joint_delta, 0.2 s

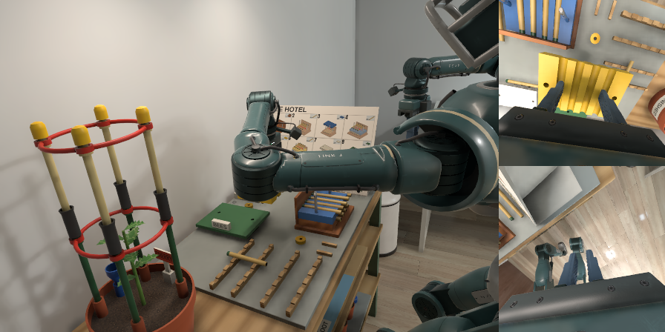R joints 118 63 -102 130 -71 92 65, 329 -228 194, 0 1 -100, 3 -100 -1, 18. L joints 94 55 -82 101 -86 101 -112, 461 277 181, 1 2 -100, -37 93 1, 64. Torso joints 299. Base. Camera -202 807 566, 75 -54 -37, -61 -78 -11

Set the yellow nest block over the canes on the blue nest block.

R499501499500499499499500 L499459510556518497600490 B500500500
